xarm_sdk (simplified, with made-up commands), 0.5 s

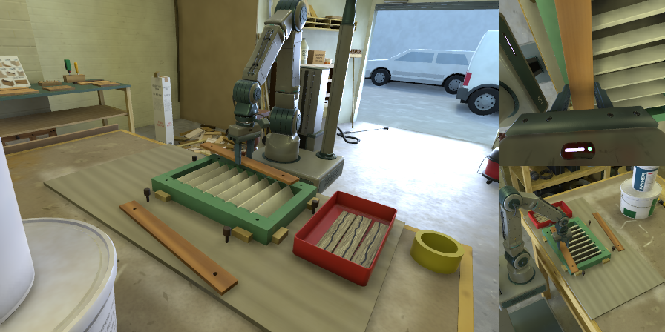R 354 13 94, 0 0 -100, 99 -14 0, 44. Base. Camera 1097 546 463, -76 -52 -40, -58 81 4
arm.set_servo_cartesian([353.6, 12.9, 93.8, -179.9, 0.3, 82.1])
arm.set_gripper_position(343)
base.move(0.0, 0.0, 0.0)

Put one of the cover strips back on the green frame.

arm.set_servo_cartesian([336.1, 56.2, 76.1, -179.9, 0.1, 90.0])
arm.set_gripper_position(231)
base.move(-0.1, 0.0, 0.0)
